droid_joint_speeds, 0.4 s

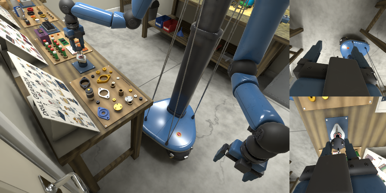R joints 48 16 89 0 -105 -133, 384 -551 939, 0 0 -100, 100 -8 0, 43. L joints 25 14 90 0 -104 -25, 477 403 924, 0 0 -100, 0 -100 0, 94. Torso joints 788. Base. Camera 832 242 1484, -56 -36 -75, -61 79 7

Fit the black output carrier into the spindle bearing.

[0.00, 0.00, -0.02, 0.00, 0.02, 0.00, 0.67, 0.00, 0.00, 0.00, 0.00, 0.00, 0.00, 0.00, 0.000, 0.000, 0.000, 0.000]
